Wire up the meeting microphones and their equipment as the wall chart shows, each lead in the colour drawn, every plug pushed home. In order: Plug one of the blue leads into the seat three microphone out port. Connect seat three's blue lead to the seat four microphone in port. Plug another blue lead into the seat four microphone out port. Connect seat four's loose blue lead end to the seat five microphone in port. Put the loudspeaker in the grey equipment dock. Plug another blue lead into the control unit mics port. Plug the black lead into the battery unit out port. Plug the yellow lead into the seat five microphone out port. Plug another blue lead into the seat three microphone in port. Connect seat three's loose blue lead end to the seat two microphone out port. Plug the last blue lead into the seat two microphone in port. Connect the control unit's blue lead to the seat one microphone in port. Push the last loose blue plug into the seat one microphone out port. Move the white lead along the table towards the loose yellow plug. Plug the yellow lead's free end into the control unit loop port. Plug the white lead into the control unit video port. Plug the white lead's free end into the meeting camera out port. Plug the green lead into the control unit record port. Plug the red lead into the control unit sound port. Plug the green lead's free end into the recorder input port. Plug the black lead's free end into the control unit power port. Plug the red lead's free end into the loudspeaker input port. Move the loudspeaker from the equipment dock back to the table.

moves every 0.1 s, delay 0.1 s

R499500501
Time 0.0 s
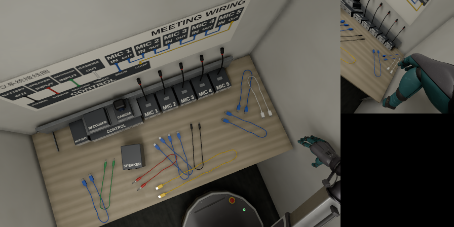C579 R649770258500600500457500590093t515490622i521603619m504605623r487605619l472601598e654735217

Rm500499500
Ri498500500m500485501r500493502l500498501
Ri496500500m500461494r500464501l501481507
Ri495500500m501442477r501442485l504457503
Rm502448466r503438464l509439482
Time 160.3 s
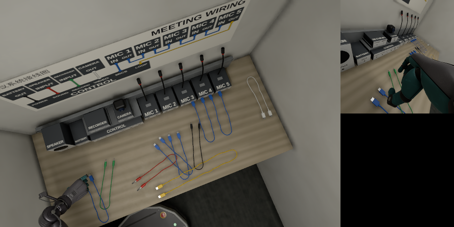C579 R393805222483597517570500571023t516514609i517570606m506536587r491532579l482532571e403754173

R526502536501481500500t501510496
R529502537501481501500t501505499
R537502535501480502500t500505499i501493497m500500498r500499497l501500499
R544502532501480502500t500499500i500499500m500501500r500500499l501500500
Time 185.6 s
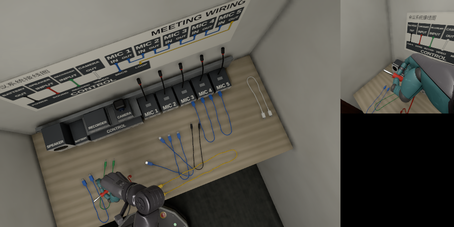C579 R437725218453578459434500575000t518536605i519557603m507532575r492529571l484529562e477700197

R471519489497497503500
R474520489497498503500
R494524494499499501500
R515528500501500499500
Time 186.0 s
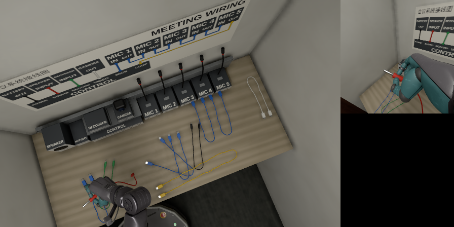C579 R427732213452575454431500572000t518536605i519557603m507532575r492529571l484529562e471706195

R528530504503501498500
R529530505503501497500
R529530506502501497500
R530529506502501497500
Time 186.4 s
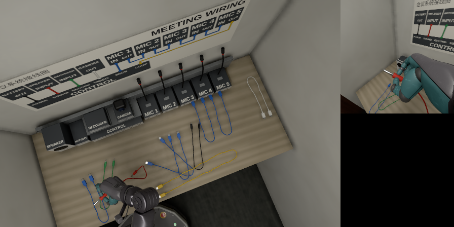C579 R437746214453577457432500573000t518536605i519557603m507532575r492529571l484529562e480718194

R530528507503501496500
R531528508504501495500
R531528509504501495500
R531529508503501495500
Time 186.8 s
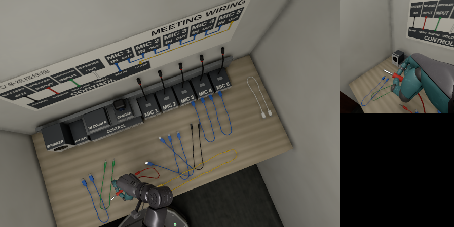C579 R450758217456581461433499574000t518536605i519557603m507532575r492529571l484529562e489726194

R529528508503501496500
R528529508504501496500
R526531507504501495500
R523533506503501495500
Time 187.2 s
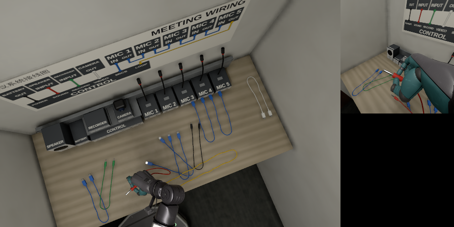C579 R461769219459584465434499575000t518536605i519557603m507532575r492529571l484529562e495732195

R520534505503501495500
R516536503503500496500
R512538500503500496500
R508540499503500496500
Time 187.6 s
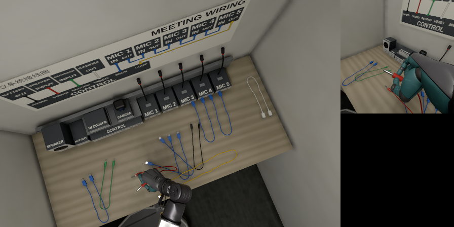C579 R471786221464588469434500575000t518536605i519557603m507532575r492529571l484529562e501745194

R504540498503500497500
R501542497502500497500
R498542495502500497500
R495543495502500496500
